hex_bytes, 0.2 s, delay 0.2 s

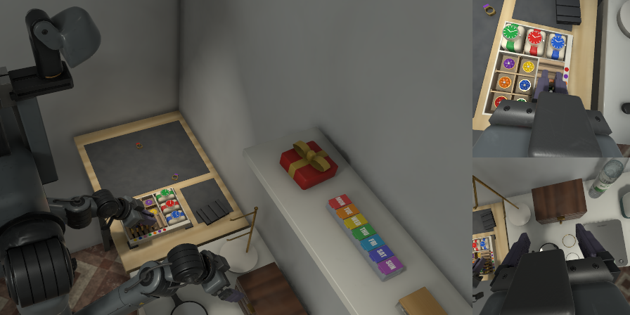R 88 1099 600, 52 81 27, 46 0 -89, 94. L -157 1326 934, 60 74 30, 45 0 -89, 14. Base. Camera 1382, 7 73 68, 100 -10 0

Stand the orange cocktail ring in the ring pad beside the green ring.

800800800800800800000800800800800800800B08800800800
